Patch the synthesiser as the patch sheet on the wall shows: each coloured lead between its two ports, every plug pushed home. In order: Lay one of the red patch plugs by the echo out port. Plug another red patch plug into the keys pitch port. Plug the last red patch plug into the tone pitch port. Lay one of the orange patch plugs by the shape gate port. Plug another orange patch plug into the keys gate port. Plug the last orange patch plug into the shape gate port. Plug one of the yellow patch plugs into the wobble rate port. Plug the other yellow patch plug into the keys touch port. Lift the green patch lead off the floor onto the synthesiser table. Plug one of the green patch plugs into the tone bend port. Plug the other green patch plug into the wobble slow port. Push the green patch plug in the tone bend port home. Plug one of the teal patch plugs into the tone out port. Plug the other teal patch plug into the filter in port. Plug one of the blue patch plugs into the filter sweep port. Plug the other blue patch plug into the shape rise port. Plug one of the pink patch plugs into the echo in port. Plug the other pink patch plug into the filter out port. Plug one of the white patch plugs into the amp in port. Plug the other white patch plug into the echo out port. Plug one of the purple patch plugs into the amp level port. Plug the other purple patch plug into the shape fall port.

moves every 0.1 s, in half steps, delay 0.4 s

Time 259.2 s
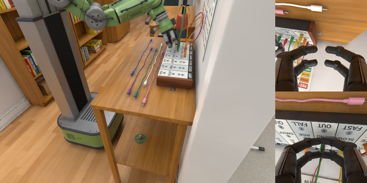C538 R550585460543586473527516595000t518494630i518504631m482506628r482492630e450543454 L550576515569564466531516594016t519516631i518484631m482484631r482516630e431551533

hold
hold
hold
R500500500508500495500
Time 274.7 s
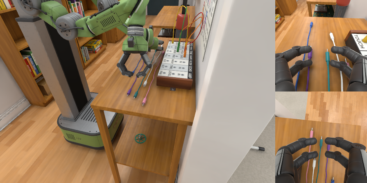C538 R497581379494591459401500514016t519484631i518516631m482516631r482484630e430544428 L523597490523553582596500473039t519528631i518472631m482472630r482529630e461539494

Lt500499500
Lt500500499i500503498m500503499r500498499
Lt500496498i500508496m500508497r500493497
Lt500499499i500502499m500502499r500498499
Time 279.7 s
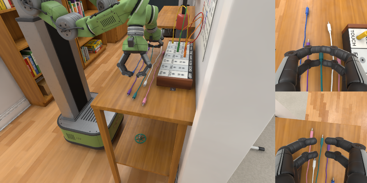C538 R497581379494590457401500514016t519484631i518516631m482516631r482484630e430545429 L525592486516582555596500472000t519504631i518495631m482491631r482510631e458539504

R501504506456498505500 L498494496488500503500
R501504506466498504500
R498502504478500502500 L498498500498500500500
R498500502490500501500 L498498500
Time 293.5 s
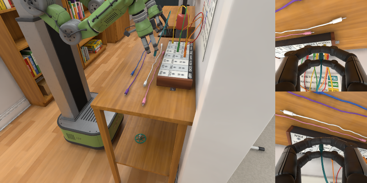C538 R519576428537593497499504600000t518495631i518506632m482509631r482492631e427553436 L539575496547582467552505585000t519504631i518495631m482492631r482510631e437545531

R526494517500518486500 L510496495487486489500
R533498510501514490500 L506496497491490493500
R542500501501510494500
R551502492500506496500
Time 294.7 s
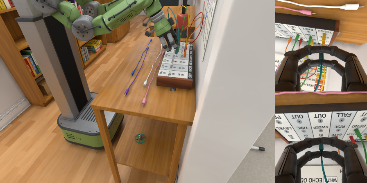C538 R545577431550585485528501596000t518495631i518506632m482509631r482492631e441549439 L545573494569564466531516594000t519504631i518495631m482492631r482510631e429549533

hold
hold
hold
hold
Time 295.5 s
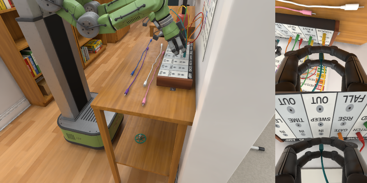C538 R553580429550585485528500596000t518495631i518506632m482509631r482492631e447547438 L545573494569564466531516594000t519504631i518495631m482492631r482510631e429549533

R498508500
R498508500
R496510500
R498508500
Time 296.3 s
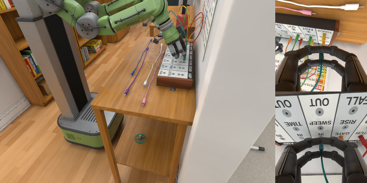C538 R554584429551585486528499596000t518495631i518506632m482509631r482492631e446547438 L545573494569564466531516594000t519504631i518495631m482492631r482510631e429549533

hold
hold
hold
R498514498
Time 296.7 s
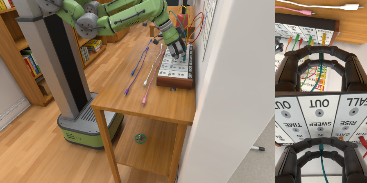C538 R553585429552584485528499596000t518495631i518506632m482509631r482492631e446548438 L545573494569564466531516594000t519504631i518495631m482492631r482510631e429549533

R498522498
R498524500m500472477
R496530500r500528477
R494534499
R494532499
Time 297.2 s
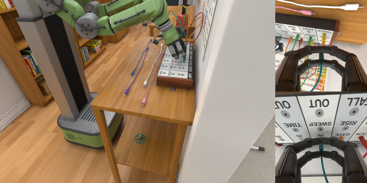C538 R554586429552584485528499596000t518495631i518506632m482509631r482492631e446548438 L545573494569564466531516594000t519504631i518495631m482492631r482510631e429549533

R492528501
hold
R492518501
R494510499
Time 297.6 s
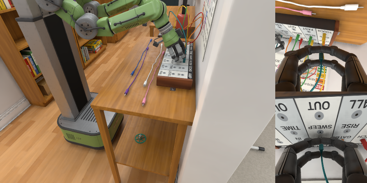C538 R554587429553584485528499596000t518495631i518506632m482509630r482491630e445548438 L545573494569564466531516594000t519504631i518495631m482492631r482510631e429549533

R496504498
R498500498
R498500500
R498500500
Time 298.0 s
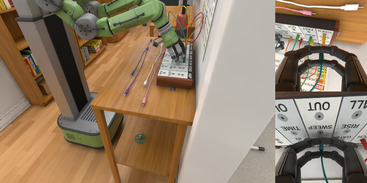C538 R554587429553584485528499596000t518495631i518506632m482509630r482491630e445548438 L545573494569564466531516594000t519504631i518495631m482492631r482510631e429549533

hold
hold
Rt500517485i500473477m500474480r500526480
Rt500507492i500486488m500486490r500514490
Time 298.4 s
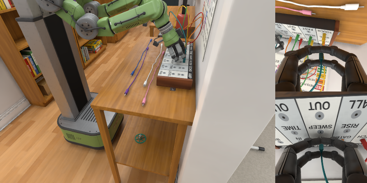C538 R554587429551585486528499596000t518495631i518506632m482509631r482492631e445548438 L545573494569564466531516594000t519504631i518495631m482492631r482510631e429549533

Rt500494499i500504497m500501498r500499498
Rt501489501i500510499m500507500r500493500
Rt500490501i500511501m500508500r500491500
Rt500494500
Rm500503500r500497500
hold
R494492501m500499500 L489498495502500500500
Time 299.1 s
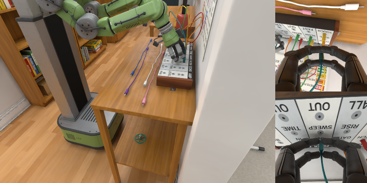C538 R554588429551585486528499596007t518488631i518510630m482512630r482489630e445548438 L545573494569564466531516594000t519504631i518495631m482492631r482510631e429549533

R490486501 L474500487504500504500
R478480504 L465500474509500507500
R463474510 L464500462511500511500
R443474516 L467500453513498513500
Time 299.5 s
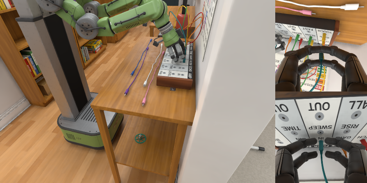C538 R553587429551585486528499596016t518484630i518516631m482517630r482483630e445548438 L545573494569565466531516594000t519504631i518495631m482492631r482510631e429549533

R426476520 L474500446513498513500
R418484519498496502500 L480500442514500515500
R415492517497488506500 L480502442514500515500
R420506509493476511500 L486500441514500515500
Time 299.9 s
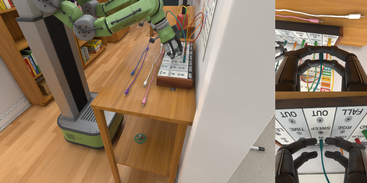C538 R548583430551585486528499596016t518484630i518516631m482516630r482484630e442550438 L538573488565571471530512595000t519504631i518495631m482492631r482510631e427548533

R431524495488462517500 L496502442514500515500
R446542482482450524500 L508502445511500513500
R457552474481440530500 L523508453509500509500
R465550474481440528500 L533512466505500506500
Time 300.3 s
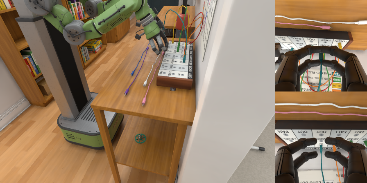C538 R530580435550586487522502598016t518484630i518516631m482516630r482484630e429555439 L533574476557579480528504596000t519504631i518495631m482492631r482510631e434545529

R472540479484450524500 L532518480
R480526486490468515500 L525518491
R489508495495486507500 L516514496
L508508499
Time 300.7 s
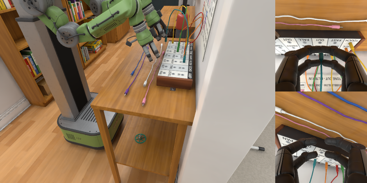C538 R519589431538592493481514597016t518484630i518516631m482516630r482484630e422556438 L537576465551585487528498596000t519504631i518495631m482492631r482510631e444542520

R498498502
hold
L498500500
hold
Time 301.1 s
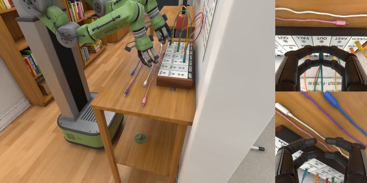C538 R515594428530595494461518590016t518484630i518516631m482516630r482484630e422556437 L542579462550586487528499596000t519504631i518495631m482492631r482510631e450541516

hold
L498498502
hold
L498504502
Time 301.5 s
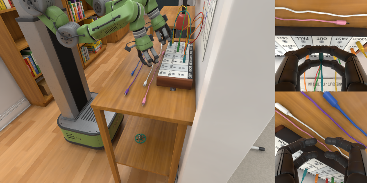C538 R515594428530595494461518590016t518484630i518516631m482516630r482484630e422556437 L542580462550585487528499596000t519504631i518495631m482492631r482510631e450541516

L500514502498500496500
L500520504495500494500
L498516502498500496500
L498510502
L498508500
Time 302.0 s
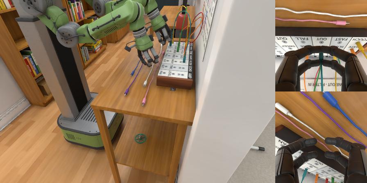C538 R515594428530595494461518590016t518484630i518516631m482516630r482484630e423556437 L542581463551585486528499596000t519504631i518495631m482492631r482510631e450541516

L498508500
L498508500
L498510500
L498510500
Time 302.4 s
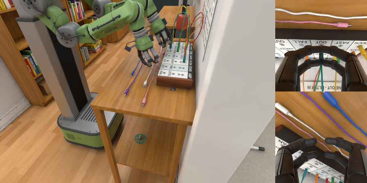C538 R515594428530595494461518590016t518484630i518516631m482516630r482484630e423556437 L542584463552584485528500596000t519504631i518495631m482492631r482510631e448543517

L498510502
L498510502
R500500500
hold
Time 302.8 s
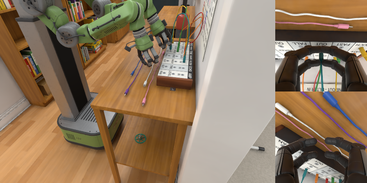C538 R515594428530595494461518590016t518484630i518516631m482516630r482484630e423556437 L543586463553584485528500596000t519504631i518495631m482492630r482510631e448544518

hold
hold
hold
L498510500
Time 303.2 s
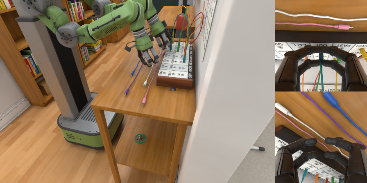C538 R515594428530595494461518590016t518484630i518516631m482516630r482484630e423556437 L543587463553584485528500596000t519504631i518495631m482492630r482510631e448544518

L498518500
L496526502
L496532502
L494534505
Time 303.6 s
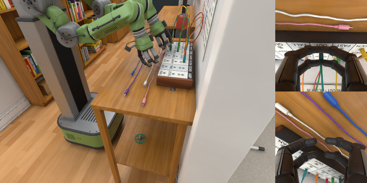C538 R515594428530595494461518590016t518484630i518516631m482516630r482484630e423556437 L543587463553584485528500596000t519504631i518495631m482492630r482510631e448544518

L496530502m500528478
L492530505
L492528505
L492520505
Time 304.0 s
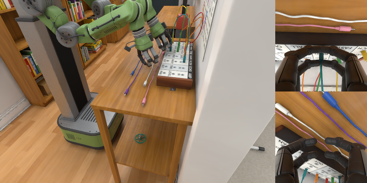C538 R515594428530595494461518590016t518484630i518516631m482516630r482484630e423556437 L543588462554583485527500596000t519504631i518495631m482491630r482510630e448544518

L494510505
L496504504
L498500502
hold
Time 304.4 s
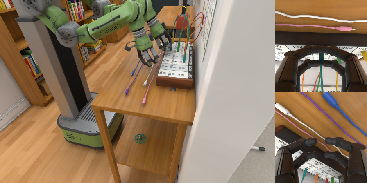C538 R515594428530595494461518590016t518484630i518516631m482516630r482484630e423556437 L543589462554583484527500596000t519504631i518495631m482491630r482510630e447545518

hold
hold
Lm500528477
hold
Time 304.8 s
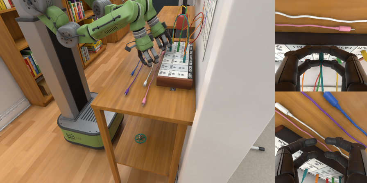C538 R515594428530595494461518590016t518484630i518516631m482516630r482484630e423556437 L543588462553584485528500596000t519504631i518495631m482492630r482510631e448544518

Lt499482485i500527477m500526479r500473479
Lt499491492i500516487m500517488r500482488
Lt500505498i500499497m500501497r500498497
Lt500512500i500490500m500493500r500506500
Li500489501m500492500r500507500
Lm500491501r500508501
Lm500496500r500503500
Lm500499500
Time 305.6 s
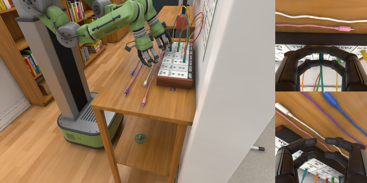C538 R515594428530595494461518590016t518484630i518516631m482516630r482484630e423556437 L543588463553584485528500596000t518506630i518495630m482491630r482510631e448544518

L496494502m500501500r500499500
L490486503
R494498501496498502500 L483478506
R486494498487490513500 L471468511502502500500
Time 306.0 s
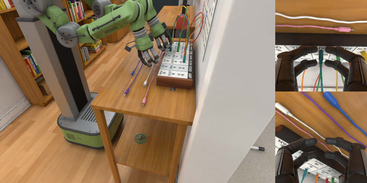C538 R515594428530595494461518590016t518484630i518516631m482516630r482484630e423556437 L543589463552584485528500596015t518516631i518484631m482483630r482517630e448544518

R477488496479484524500 L460464524506510503500
R473482495471480531500 L457470545513520509500
R467480496466474538500 L461478567522532514500
R465480496462472542500 L471488586532546519500
